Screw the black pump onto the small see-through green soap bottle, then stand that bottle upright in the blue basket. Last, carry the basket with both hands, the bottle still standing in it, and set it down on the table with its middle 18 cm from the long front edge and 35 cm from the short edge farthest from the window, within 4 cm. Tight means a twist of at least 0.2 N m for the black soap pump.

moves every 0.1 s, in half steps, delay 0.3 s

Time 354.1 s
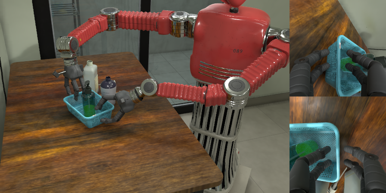C531 R426682553512598487435518574029t519477646i518522647m482522647r482477647e458615633 L460682516415553495453429553038t518527646i518473647m482473646r482527647e590644503

hold
Rt500501500i500498500m500498500r500502500 Lt500499500i500502500m500501500r500498500
Rt500505500i500494500m500495500r500505500 Lt500496500i500505500m500504500r500495500
Rm500495500 Li500505500
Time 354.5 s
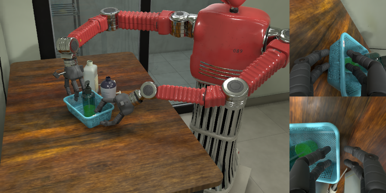C531 R426683553512598487435518574029t519477646i518522647m482522647r482477647e458615633 L459685516415553495453429553038t518527646i518473647m482473646r482527647e590645505

Rt500505500i500494500m500495500r500505500 Lt500496500i500505500m500504500r500495500
Rt500505500i500494500m500495500r500505500 Lt500496500i500505500m500504500r500495500
Rt500505500i500494500m500495500r500505500 L501498502t500496500i500505500m500504500r500495500
Rt500505500i500494500m500495500r500505500 Lt500496500i500505500m500504500r500495500
Rt500505500i500494500m500495500r500505500 Lt500501500i500506500m500499500r500495500
